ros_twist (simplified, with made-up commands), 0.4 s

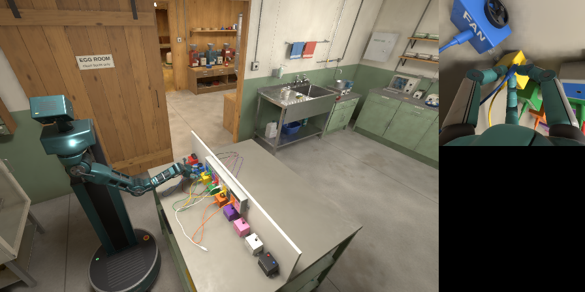R 68 654 935, 0 82 -57, 87 28 41, 13, tips 0 -18 153, 15 9 152, -8 4 153. Base. Camera 1107 209 1943, -71 42 -56, 49 87 3

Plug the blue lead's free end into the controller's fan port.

twist: {linear: {x: 0.000, y: -0.068, z: 0.020}, angular: {x: 0.00, y: 0.00, z: 0.00}}
gripper: {position: 0.000}
thumb: {thumb_x: 0.000, thumb_y: 0.026, thumb_z: -0.012}
index: {index_x: -0.026, index_y: -0.014, index_z: -0.015}
middle: {middle_x: 0.025, middle_y: -0.016, middle_z: -0.016}
cmd_vel: {linear: {x: 0.000, y: 0.000}, angular: {z: 0.000}}
